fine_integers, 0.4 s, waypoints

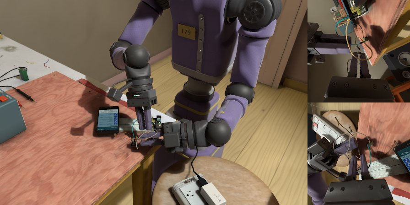R 381 42 55, 27 40 -88, 25 -91 -34, 9. L 414 68 44, 54 -81 -23, 30 44 -85, 6. Camera 769 357 477, -66 -49 -57, -62 79 3
38091,4151,5455,-27062,-2692,-4457,897,41391,6817,4375,-744,20502,-13832,613

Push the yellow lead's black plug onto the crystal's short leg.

37955,549,9233,-27068,-2689,-4449,2397,41541,6639,4019,53,21431,-13542,145
